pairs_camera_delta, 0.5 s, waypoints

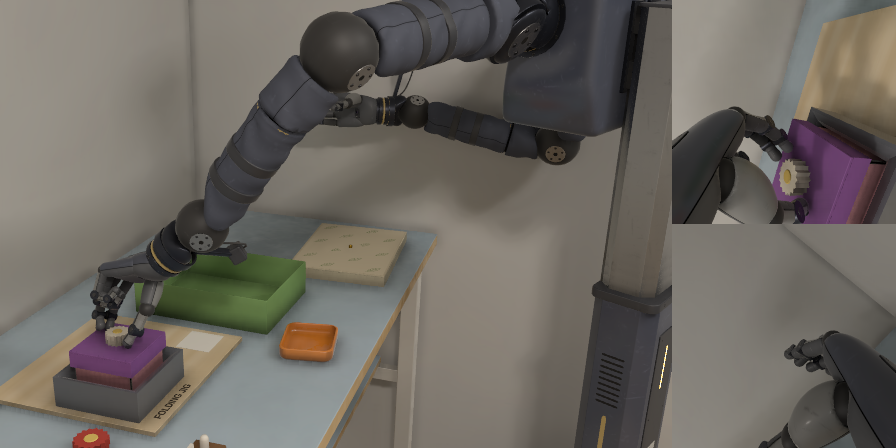R -40 -254 1709, -74 15 -65, -67 -23 71, 96, tips 15 -12 123, 21 106 124, 4 106 125, -13 107 122, -28 104 102. L -320 155 1179, -37 93 3, 72 30 -63, 47, tips 15 -16 124, 24 -78 125, 6 -77 125, -10 -40 65, -21 -39 59. Base. Camera 659, 2 -94 -34

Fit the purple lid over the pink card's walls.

R: position x=+0 y=+0 z=+0 | L: position x=+3 y=-43 z=-13 grip=-1 thumb thumb_x=+0 thumb_y=-1 thumb_z=+0 index index_x=+0 index_y=+0 index_z=+0 middle middle_x=+0 middle_y=+0 middle_z=+0 ring ring_x=+0 ring_y=+0 ring_z=+1 little little_x=+0 little_y=+0 little_z=-1 | base forward=+0 left=+0 turn_left=+0.0
